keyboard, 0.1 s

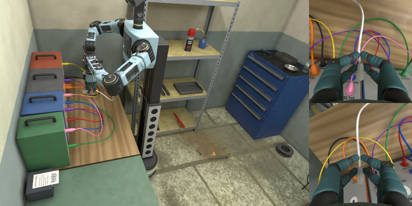R -372 835 1405, -3 100 -1, -1 -1 -100, 2, tips 19 -10 129, 19 8 129, -19 12 131, -19 -13 131. L -320 832 1185, -3 100 -2, 48 0 -88, 0, tips 19 7 130, 19 -8 128, -19 -14 131, -19 14 131. Base. Camera 1916, 8 60 80, 99 -13 0

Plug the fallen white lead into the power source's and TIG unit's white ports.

R> a19 f3 w16 q4 x2 L> a15 f1 w19 e2
